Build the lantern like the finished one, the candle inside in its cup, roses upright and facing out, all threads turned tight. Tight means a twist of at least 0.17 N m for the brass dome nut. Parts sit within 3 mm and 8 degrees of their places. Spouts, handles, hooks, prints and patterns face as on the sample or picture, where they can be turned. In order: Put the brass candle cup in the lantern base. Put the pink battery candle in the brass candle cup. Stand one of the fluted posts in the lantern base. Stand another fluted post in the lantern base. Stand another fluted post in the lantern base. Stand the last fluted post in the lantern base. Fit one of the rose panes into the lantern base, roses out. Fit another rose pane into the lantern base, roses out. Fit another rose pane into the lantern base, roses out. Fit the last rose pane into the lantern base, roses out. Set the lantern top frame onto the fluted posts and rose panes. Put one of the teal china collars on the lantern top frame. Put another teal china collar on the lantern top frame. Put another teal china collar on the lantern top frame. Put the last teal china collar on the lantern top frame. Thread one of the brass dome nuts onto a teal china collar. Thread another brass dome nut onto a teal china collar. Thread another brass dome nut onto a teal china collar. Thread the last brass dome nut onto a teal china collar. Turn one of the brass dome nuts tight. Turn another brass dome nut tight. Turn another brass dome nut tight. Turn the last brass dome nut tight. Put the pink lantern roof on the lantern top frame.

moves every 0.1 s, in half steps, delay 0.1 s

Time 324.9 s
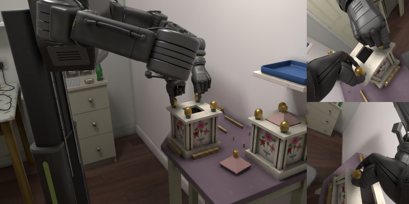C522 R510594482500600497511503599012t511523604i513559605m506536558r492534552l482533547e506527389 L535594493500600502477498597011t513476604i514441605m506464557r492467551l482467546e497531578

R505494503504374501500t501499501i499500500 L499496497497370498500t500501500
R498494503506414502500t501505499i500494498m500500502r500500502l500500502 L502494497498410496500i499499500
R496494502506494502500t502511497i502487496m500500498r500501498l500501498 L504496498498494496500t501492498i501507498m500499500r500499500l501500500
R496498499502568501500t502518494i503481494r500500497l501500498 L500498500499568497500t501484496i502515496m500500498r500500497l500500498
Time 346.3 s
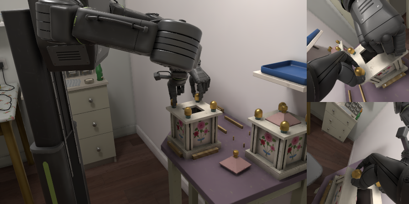C522 R511595482500600497482503598013t512522604i513560605m506536559r492533553l482533547e508525392 L535595493498600502449497586012t514477604i512441605m505464560r492466554l482467549e495535579

R496494502506484502500t502516495i502481495m500500497r500500497l500500498 L502494497496484495500t502481494i503520493m500500497r500500497
R496496499503562499500t502517494i503481494e496470476 L500496500498562499500l500500498
R494498498500604500500t502519493i503481494m500500497r500500498l501501498e488476456 L499496502500604500500t501481493i502517494m500500497r500500498l500500498
R491496499502616501500m500500497r500500498l501501498e471532450 L502496501498618499500r500500498
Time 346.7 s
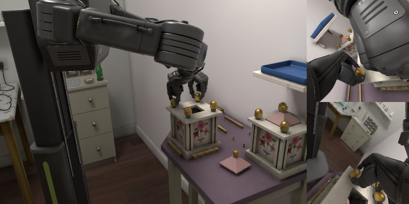C522 R512595482501600498460502591009t512525604i513556605m506536559r492534552l482533547e509526395 L535594493499600501430498572008t514475604i513445605m505464558r492466552l482467547e494538579

R493496500504626501500r500500498e456586454 L503496499497626498500t500483494i503518494m500500497r500500498l501499498
R497496501504636498500t503514496i502486496 L504494498496634499500t500488496i503514496l500500499
R500496500505644496500t503504499i501495499m500500501r500500501 L502494497496640499500t500496499i501505499m500500501r500500501
R502494501505632496500t502499500i501500500l500500501e470594528 L501494496494628501500t499500500i499500500l500500501
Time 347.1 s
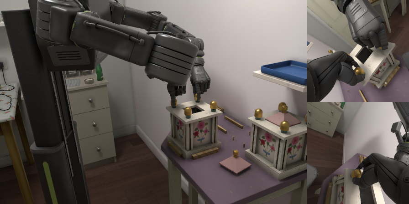C522 R511595482499600497527503596008t509526603i513557605m506536556r492534550l483534545e503534388 L535595494500600503493497600007t515473603i514443605m505464555r492466550l482466545e499531577

R502494501505556496500t502498500i500501500e492530512 L501494496494554501500t499501500i499499500l500500501
R500496500502468497500t501498500i500502500 L501494496497466501500t499501500i499498500
R498498499501402498500t501499500 L499496497500402500500
R497496498500376500500i500501500e541382496 L497498498498376499500
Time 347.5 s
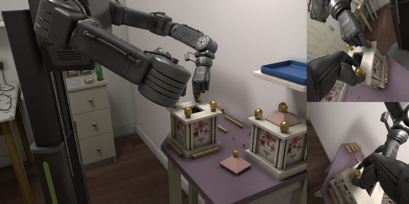C522 R511594483499600499563502578012t511523604i513558605m506536557r492534552l482534546e501543389 L535594493500600501531499595011t515476604i513441605m505463557r492466551l482466546e503532572

R500494500504372501500i500499500 L495496497496374499500t499499499e455512543
R506494499504378501500 L493496496496376499500t499500500i500501500
R509494501504378501500t501502501i499496500m500500505r500500504l500499504 L495496497497374498500t498502501i500504500m500500506r499500504l500501504
R506494502504372501500t501500501i499500500 L501496496498368496500t499503501
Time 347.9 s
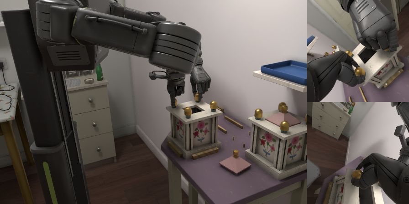C522 R510595482500600497496503600012t511523604i513559605m506536557r492534552l482534546e507525391 L535595493499600502463498593012t514477604i512441605m505463557r492466551l482466546e496533579

R499492504506412502500t502503500i501495499r500500502l500500502 L502494497t500498500i501503500m500500504r500500503
R496494502506494502500t502510497i502488497m500501499r500501498l500501499 L504494498497492498500t501489497i502511497m500500499r500499499l501499499
R497496501503568499500t502518494i503481494m500500497r500500497l501500498 L500496500498568499500t502482494i503517494m500500497r500500497
R494498498500606500500t501516495i502485496l501500498e488476456 L497498501498608499500t501482494i502518494l501500498
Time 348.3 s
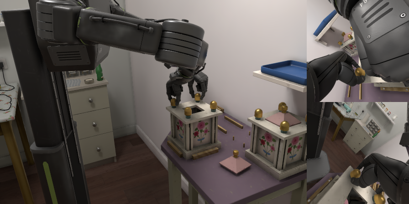C522 R512594483501600499450501586010t513524604i513557605m506536561r492534554l482533549e509526396 L535594493499600501422499563010t513476604i513443605m505464562r492466555l482467550e493540578

R489496498502618501500t502516494i502484495m500500497r500500498l500500498e471534450 L498496499498618499500t501482494i502518494m500500497r500500498l500500498
R491496499504626501500t503517494i502483494r500500498l500500498e456588454 L501496498498626499500m500500497r500500498l500500498
R494496501504636498500t504512496i502487496 L501496498497634501500t501488496i502514496m500500499
R499494502503644495500t503503499i501496499m500500501r500500501l500500501 L501494498496640499500t500497499i501504499m500500501r500500501l500500501
